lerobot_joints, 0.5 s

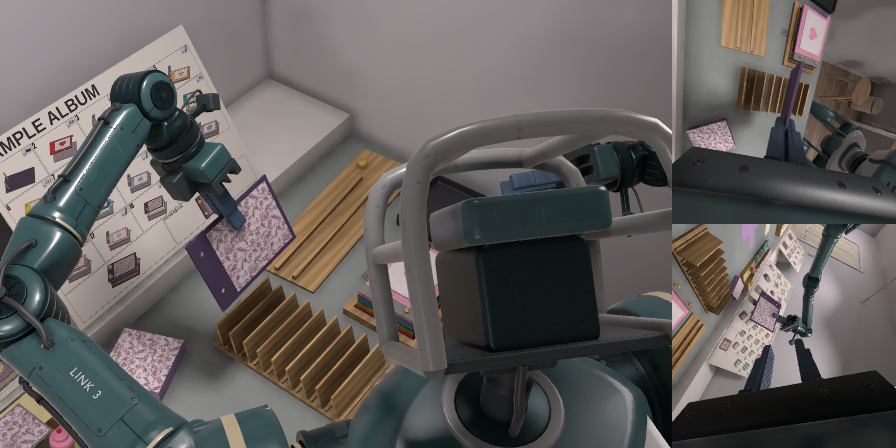R joints 69 83 -75 104 -3 63 -42, 414 -240 297, 11 99 -3, -58 8 81, 30. L joints 96 34 -81 74 117 -96 -9, 507 126 263, -21 -39 -90, -76 -51 40, 2. Torso joints 376. Base. Camera -287 255 1037, 67 -23 -70, -33 -95 0
{"right_j1.pos": 68.6, "right_j2.pos": 82.8, "right_j3.pos": -75.4, "right_j4.pos": 103.7, "right_j5.pos": -2.9, "right_j6.pos": 63.1, "right_j7.pos": -41.6, "right_grip.pos": 27, "left_j1.pos": 95.9, "left_j2.pos": 33.8, "left_j3.pos": -81.4, "left_j4.pos": 74.4, "left_j5.pos": 117.4, "left_j6.pos": -95.7, "left_j7.pos": -8.6, "left_grip.pos": 2, "t1.pos": 376.3, "forward.pos": 0.0, "left.pos": 0.0, "turn_left.pos": 0.0}

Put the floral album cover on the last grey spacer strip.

{"right_j1.pos": 62.8, "right_j2.pos": 90.6, "right_j3.pos": -77.7, "right_j4.pos": 112.9, "right_j5.pos": 20.4, "right_j6.pos": 56.1, "right_j7.pos": -51.2, "right_grip.pos": 27, "left_j1.pos": 92.1, "left_j2.pos": 36.3, "left_j3.pos": -75.2, "left_j4.pos": 84.5, "left_j5.pos": 135.8, "left_j6.pos": -88.2, "left_j7.pos": 2.7, "left_grip.pos": 0, "t1.pos": 372.7, "forward.pos": 0.1, "left.pos": -0.1, "turn_left.pos": 0.0}
